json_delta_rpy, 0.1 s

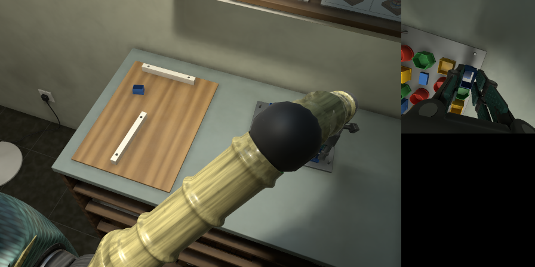R 722 -662 71, 1 0 -100, -100 -3 -1, 27. Base. Camera -14 -488 1091, 54 17 -82, 31 -95 1

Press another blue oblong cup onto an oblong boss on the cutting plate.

{"arm": {"grip": 0.22}}
